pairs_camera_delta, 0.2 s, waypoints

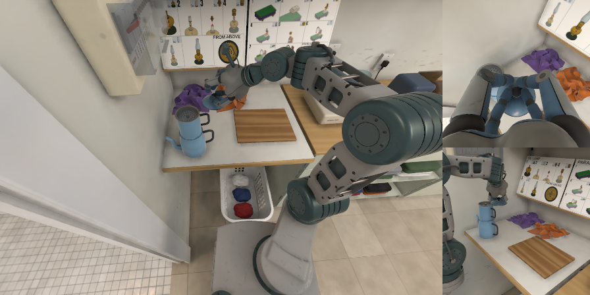R -29 -205 628, -67 2 74, 74 4 67, 25, tips 0 -19 155, 14 0 153, 0 25 157, -24 0 157. Base. Camera 679, 0 -60 -80

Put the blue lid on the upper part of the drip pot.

position x=-17 y=+5 z=-3 rotation rx=+0.7 ry=-0.6 rz=+0.5 grip=-15 thumb thumb_x=+0 thumb_y=+0 thumb_z=+0 index index_x=+0 index_y=+0 index_z=+0 middle middle_x=+0 middle_y=-10 middle_z=-4 ring ring_x=+9 ring_y=+0 ring_z=-4 | base forward=+0 left=+0 turn_left=+0.0
